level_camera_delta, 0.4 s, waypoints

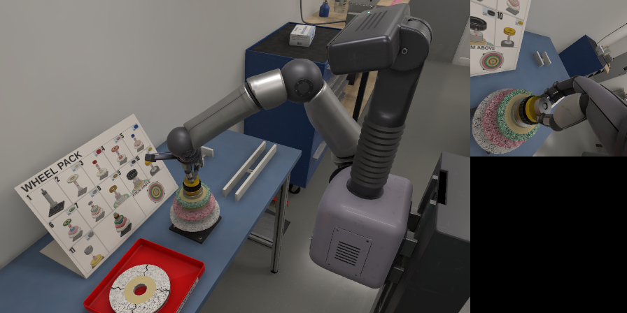R -125 607 745, 0 100 -1, 11 1 99, 20, tips 7 22 104, 20 55 106, 3 55 106, -8 36 47. Base. Camera 806, 0 59 81, 100 0 0

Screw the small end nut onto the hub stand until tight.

R500499499500517500485t513529489i497483494m502484493r500500500 B500500500
